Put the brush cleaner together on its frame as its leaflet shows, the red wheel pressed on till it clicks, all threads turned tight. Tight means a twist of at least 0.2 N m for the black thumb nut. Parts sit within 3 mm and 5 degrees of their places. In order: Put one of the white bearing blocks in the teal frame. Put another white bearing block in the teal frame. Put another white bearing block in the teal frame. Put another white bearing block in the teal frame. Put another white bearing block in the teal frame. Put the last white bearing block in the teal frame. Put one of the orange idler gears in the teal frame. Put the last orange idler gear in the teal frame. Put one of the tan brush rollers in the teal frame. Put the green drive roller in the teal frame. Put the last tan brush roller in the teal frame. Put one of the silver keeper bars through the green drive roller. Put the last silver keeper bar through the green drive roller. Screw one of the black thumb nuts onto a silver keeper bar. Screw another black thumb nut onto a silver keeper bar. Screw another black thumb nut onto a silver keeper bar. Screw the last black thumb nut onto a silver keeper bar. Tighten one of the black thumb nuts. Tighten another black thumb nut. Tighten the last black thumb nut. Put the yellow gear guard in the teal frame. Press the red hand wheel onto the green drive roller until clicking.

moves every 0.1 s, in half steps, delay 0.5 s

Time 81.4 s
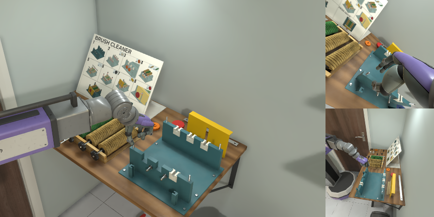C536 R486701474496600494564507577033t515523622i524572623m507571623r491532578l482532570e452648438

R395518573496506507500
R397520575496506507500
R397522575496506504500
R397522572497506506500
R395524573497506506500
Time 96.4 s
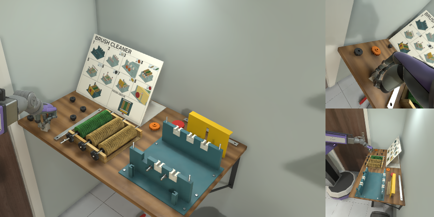C536 R391735527499600500527500596016t515532621i524563623m506563623r491531576l482532568e383677476

R598448445t502518492r500499496l500500497
R603450442t502518493i499490497m500491496r500499496
R605452443i498491498m500492497r500499496l500500498
R606456442500502500500i498490498m500491497r500500496l500500498
R609458442499504499500t502519492i498489497m500491496r500500496l500501498
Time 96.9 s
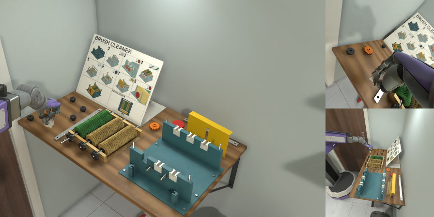C536 R402723521499600500527500596015t515532622i524563623m506562623r492529571l484530562e391667470

R609458439499508499500t502519493
R606460439499512499500t502517494i499491498r500500497
R606462436499516499500m499492497
R606464436499518499500
R606466436500518497500
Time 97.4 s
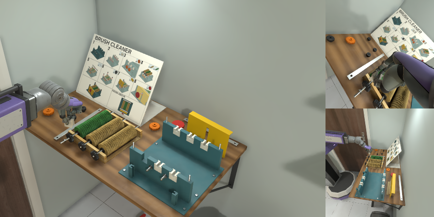C536 R428712507498600500528500596015t515532621i523563623m506562623r492528566l483530557e412658457

R608468435500518497500t502515495i499493498m500493497
R609472436499518499500t501513495m500494497
R610476438499518499500t501512496m500495498
R609482439499518499500t501514495i499492498m499494497
R612486436499518499500t502519493i499490498m499491497
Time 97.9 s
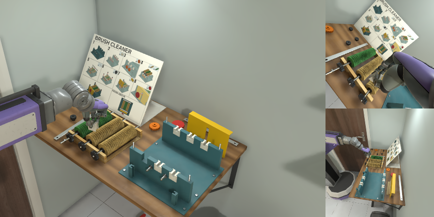C536 R454702491499600500540500592015t515532622i523562623m506562623r492528565l483531556e430651446

R608498438499518499500
R606514439499516499500t503520492i498489497m500491496
R585532452499514499500t502518493i498490497m500491496
R551548472500510497500t502516494i498491498m500492497
R521546487500506497500
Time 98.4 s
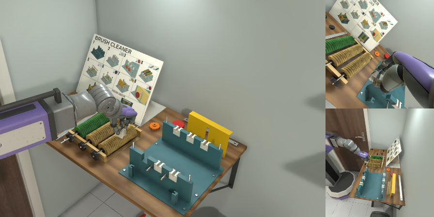C536 R482697476499600500553500585015t515532622i524563623m506562622r492528565l483531556e450646435

R506526497t502518493i499490497
Rt502517494
Rt502516494i499491498
R499498499
Rt502518493i498490497m499491496
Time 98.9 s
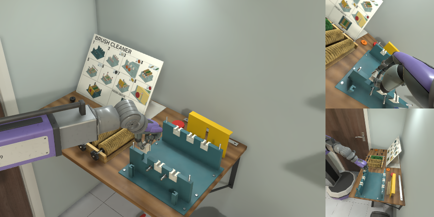C536 R499705466499600500561500579015t515532622i523562623m506562623r492528565l483531556e464653429

Rt502517494i498490498
Rt502516495i499491498m499493497
R497500500t502517494m500493497
Rt502516494
Rt502515495i499493499m500494498
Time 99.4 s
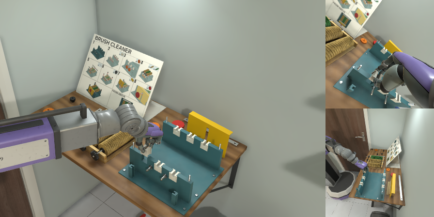C536 R500706465500600500561500579015t515532622i524562623m506562623r492528565l483531556e463654429

Rt502513496i499494499m500495498
Rt502512496
Rt502511496i499495499m500496498
R500508500501498501500t502511497
R503520500501498504500
